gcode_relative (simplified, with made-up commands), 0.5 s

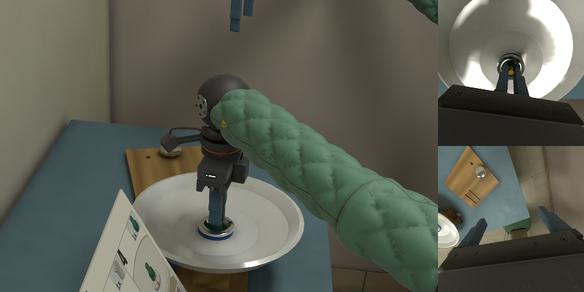R 686 -47 313, 0 0 -100, 0 -100 0, 110. L 601 430 120, 0 -1 -100, -1 -100 1, 12. Camera 382 1385 765, 20 -86 -47, -96 -26 6

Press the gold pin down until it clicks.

T2 G91 G1 X-0.8 Y-0.4 Z-1.1 A0.0 B0.0 C0.0 S0.0
